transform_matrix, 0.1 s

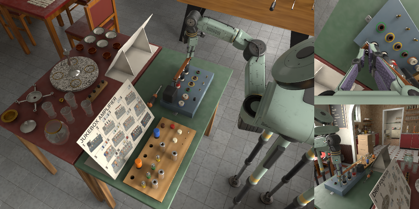R 688 -343 161, 0 -1 -100, -69 72 -1, 8. Base. Camera 303 780 1189, 29 -53 -79, -89 -46 -2
matrix: -0.724 -0.690 0.003 0.688 -0.690 0.724 -0.005 -0.343 0.002 -0.006 -1.000 0.161; gripper: 0.008
base: 0.000 0.000 0.000

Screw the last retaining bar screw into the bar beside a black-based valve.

matrix: -0.972 -0.234 0.004 0.689 -0.234 0.972 -0.003 -0.346 -0.003 -0.004 -1.000 0.161; gripper: 0.006
